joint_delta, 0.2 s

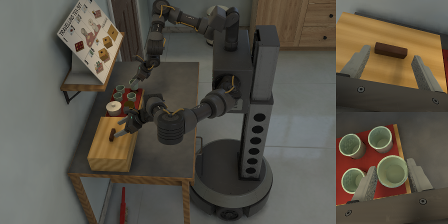R joints 111 13 -117 115 -69 -30 10, 588 -112 851, 64 0 -77, 1 -100 0, 51. L joints 117 56 -120 132 -56 -46 -23, 572 332 914, 82 0 -57, 1 -100 0, 72. Torso joints 584. Base. Camera 147 1449 2083, 12 -72 -68, -99 -10 -6

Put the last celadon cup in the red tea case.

R489478501484498495509497 B500500500
